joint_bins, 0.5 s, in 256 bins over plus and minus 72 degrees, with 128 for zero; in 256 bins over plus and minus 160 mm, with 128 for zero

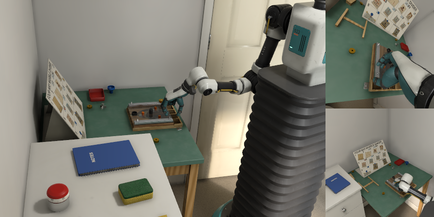R joints 0 7 102 -15 -72 38, 430 -328 94, -1 0 -100, 81 -58 0, 39, tips 15 20 124, 24 73 125, 6 73 125, -10 40 66, -21 39 59. Torso joints 453. Base. Camera 1251 977 978, -44 -75 -49, -88 48 6

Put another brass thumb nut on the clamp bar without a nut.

150 135 108 184 134 45 102 128 128 128 128 128 128 128 128 128 128 128 128 128 128 128 128 128 128 128
